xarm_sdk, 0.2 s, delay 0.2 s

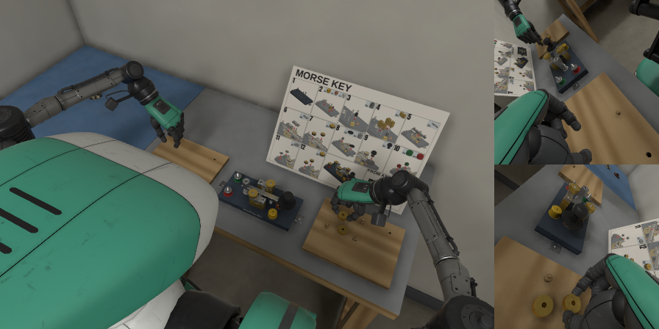R 526 -230 40, 0 -1 -100, 18 98 -1, 10, tips 15 29 124, 15 65 125, 7 45 63, -10 43 56, -22 42 51. L 502 300 93, 0 0 -100, 6 100 0, 15, tips 15 -25 124, 15 -68 126, 6 -43 74, -10 -40 66, -21 -39 59. Base. Camera -45 -220 849, 58 28 -77, 44 -90 1
right.set_servo_cartesian([526.2, -230.2, 40.1, -179.7, 0.1, 169.4])
right.set_gripper_position(92)
right.move_thumb(14.9, 29.4, 123.7)
right.move_index(15.0, 64.8, 125.1)
right.move_middle(6.7, 44.8, 62.7)
right.move_ring(-10.4, 43.3, 55.6)
right.move_little(-22.0, 42.0, 51.0)
left.set_servo_cartesian([501.6, 300.5, 93.2, 179.7, -0.1, 176.5])
left.set_gripper_position(137)
left.move_thumb(14.7, -25.4, 124.4)
left.move_index(14.9, -68.5, 125.6)
left.move_middle(6.4, -43.1, 74.0)
left.move_ring(-10.1, -40.0, 65.9)
left.move_little(-21.1, -39.5, 59.0)
base.move(0.0, 0.0, 0.0)

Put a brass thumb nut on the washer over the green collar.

right.set_servo_cartesian([526.0, -229.6, 63.7, -179.7, 0.1, 169.4])
right.set_gripper_position(0)
right.move_thumb(16.2, 41.8, 120.7)
right.move_index(16.4, 53.6, 121.3)
right.move_ring(-10.6, 43.7, 55.4)
right.move_little(-21.3, 41.3, 51.2)
left.set_servo_cartesian([501.5, 300.4, 93.3, 179.7, -0.1, 176.5])
left.set_gripper_position(134)
left.move_thumb(14.6, -25.2, 124.4)
left.move_index(14.7, -68.3, 125.6)
left.move_middle(6.3, -43.2, 74.2)
left.move_ring(-10.1, -39.7, 65.2)
left.move_little(-20.9, -39.5, 59.1)
base.move(0.0, -0.1, 0.0)
